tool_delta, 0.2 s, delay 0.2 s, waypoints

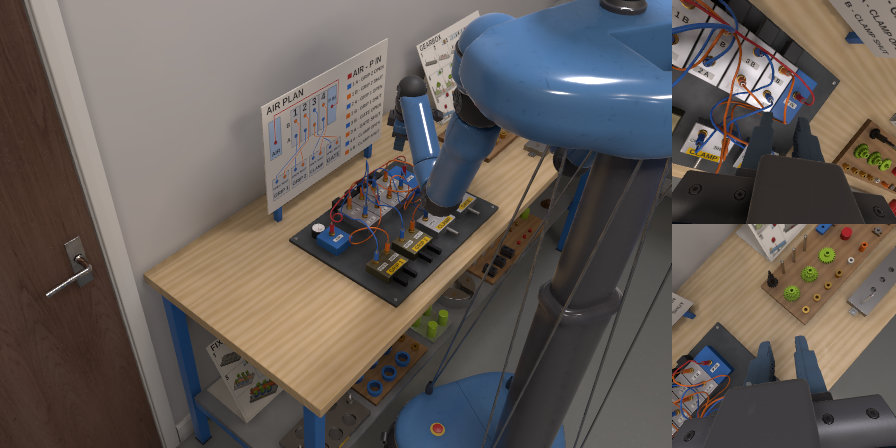R 501 913 1672, -9 82 56, 98 -2 19, 24. L 205 1051 1554, -4 95 30, 26 -28 92, 24. Base. Camera 1279, 1 66 75, 100 -2 0

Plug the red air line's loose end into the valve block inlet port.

R500499501500500500500 L501498505512491492500 B501500500
